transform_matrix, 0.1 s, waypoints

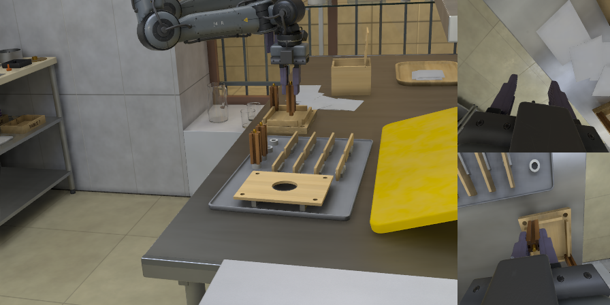R 433 -215 126, -1 0 -100, -94 33 1, 21. L 436 289 142, 0 1 -100, 38 -92 0, 56. Base. Camera 264 -1773 523, -1 94 -34, 100 -2 -7
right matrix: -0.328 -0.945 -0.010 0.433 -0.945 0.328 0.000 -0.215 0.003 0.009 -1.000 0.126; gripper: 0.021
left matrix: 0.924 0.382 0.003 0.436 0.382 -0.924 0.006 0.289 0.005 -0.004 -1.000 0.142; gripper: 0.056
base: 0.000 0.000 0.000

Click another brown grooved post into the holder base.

right matrix: -0.337 -0.942 -0.004 0.454 -0.942 0.337 0.003 -0.167 -0.002 0.004 -1.000 0.126; gripper: 0.000
left matrix: 0.924 0.382 0.003 0.436 0.382 -0.924 0.005 0.289 0.004 -0.004 -1.000 0.142
